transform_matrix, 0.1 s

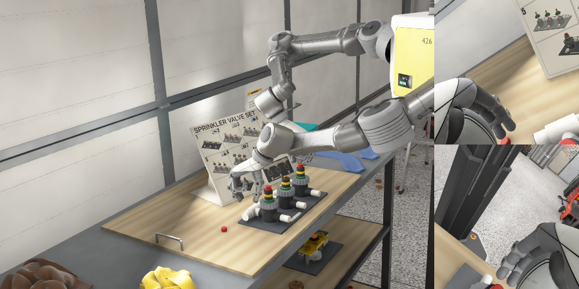R 387 -260 153, 0 0 -100, -60 80 0, 26, tips 15 29 134, 25 70 135, 7 71 135, -11 45 63. L 644 -133 118, -2 0 -100, -69 73 1, 34, tips 14 -26 134, 26 -77 136, 7 -75 135, -11 -44 71. Base. Camera 1190 1162 741, -32 -90 -30, -93 35 -7
right matrix: -0.803 -0.596 0.002 0.387 -0.596 0.803 -0.002 -0.260 -0.001 -0.003 -1.000 0.153; gripper: 0.026; thumb: 0.015 0.029 0.134; index: 0.025 0.070 0.135; middle: 0.007 0.071 0.135; ring: -0.011 0.045 0.063
left matrix: -0.726 -0.687 -0.017 0.644 -0.687 0.726 0.001 -0.133 0.012 0.012 -1.000 0.118; gripper: 0.034; thumb: 0.014 -0.026 0.134; index: 0.026 -0.077 0.136; middle: 0.007 -0.075 0.135; ring: -0.011 -0.044 0.071
base: 0.000 0.000 0.000

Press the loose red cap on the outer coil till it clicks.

right matrix: -0.803 -0.595 0.000 0.399 -0.595 0.803 -0.002 -0.267 0.001 -0.001 -1.000 0.159; thumb: 0.015 0.030 0.134; index: 0.025 0.072 0.135; middle: 0.007 0.072 0.135; ring: -0.011 0.044 0.069
left matrix: -0.561 -0.828 -0.006 0.688 -0.828 0.561 0.002 -0.143 0.002 0.006 -1.000 0.090; index: 0.026 -0.076 0.135; ring: -0.011 -0.043 0.070
